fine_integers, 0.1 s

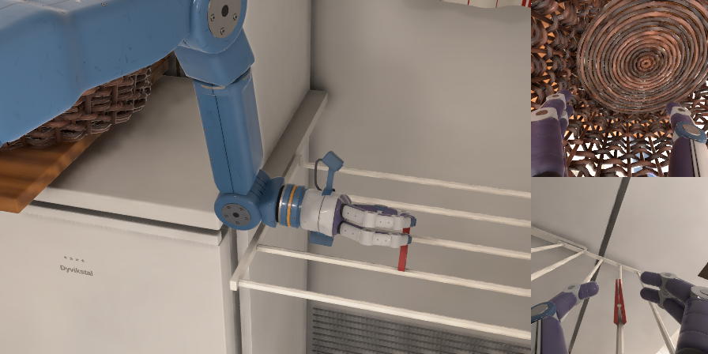R 491 -576 59, 0 -100 -3, -91 -1 41, 52, tips 0 -35 133, 12 34 134, -12 34 134. L 659 225 213, 0 0 -100, 0 -100 0, 126, tips 0 75 145, 12 -74 147, -12 -74 147. Camera -319 -629 625, 81 26 -52, 29 -96 -2
49080,-57607,5883,14049,-9026,8822,5210,0,-3505,13285,1152,3405,13380,-1151,3426,13389,65903,22469,21274,31410,-15,-60,12610,0,7515,14544,1151,-7409,14653,-1151,-7409,14653

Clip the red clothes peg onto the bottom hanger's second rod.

49681,-57637,7214,14047,-9027,8823,5246,0,-3511,13281,1151,3440,13388,-1152,3461,13396,65925,22470,21275,31409,-15,-28,12610,0,7515,14544,1152,-7409,14653,-1151,-7409,14653
